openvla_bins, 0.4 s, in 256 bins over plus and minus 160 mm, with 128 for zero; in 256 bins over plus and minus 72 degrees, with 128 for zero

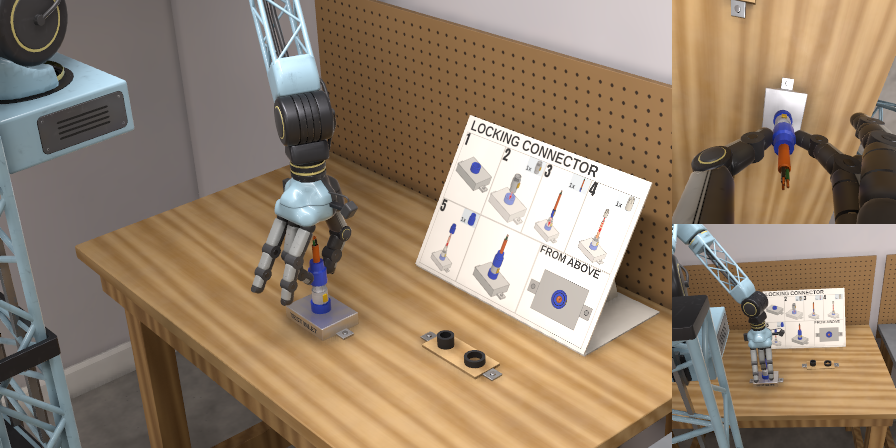R -33 76 1943, 7 90 44, -73 35 -59, 24, tips 0 -25 175, 30 95 176, 0 22 178, -30 108 170. Camera 1071, -8 -88 -46

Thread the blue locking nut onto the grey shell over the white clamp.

129 129 129 129 135 132 16 128 128 128 128 128 128 128 130 129 128 128 128
